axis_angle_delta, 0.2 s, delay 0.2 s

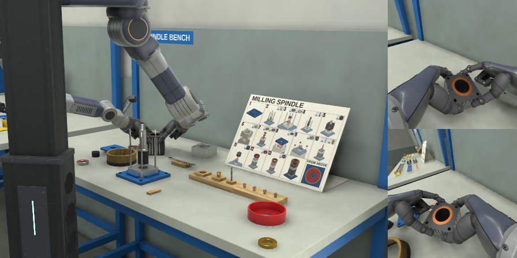R 577 -226 915, -8 70 -71, 99 11 0, 76, tips 15 4 125, 23 97 127, 6 93 125, -10 42 56, -22 41 51. L 572 -179 916, 8 -70 -71, -99 -11 0, 74, tips 15 -3 125, 24 -92 126, 6 -92 125, -10 -41 57, -22 -41 51. Base. Camera -1278 -522 1382, 97 8 -22, 9 -100 1

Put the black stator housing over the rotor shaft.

right position: 0.1 -0.1 4.7; rotation: 0.54 -0.77 -0.33 0.4; gripper: 6.0; thumb: 0.3 4.4 -0.8; index: -0.1 -1.4 0.2; middle: 0.0 -2.3 -0.3; ring: 0.0 0.0 0.0; little: 0.0 0.0 0.0
left position: 0.0 0.0 4.6; rotation: -0.73 -0.59 -0.36 0.5; gripper: 5.9; thumb: 0.2 -4.1 -0.6; index: -0.2 2.1 -0.1; middle: 0.0 2.3 -0.4; ring: 0.0 0.0 0.0; little: 0.1 0.1 0.0
base: 0.0 0.0 0.0
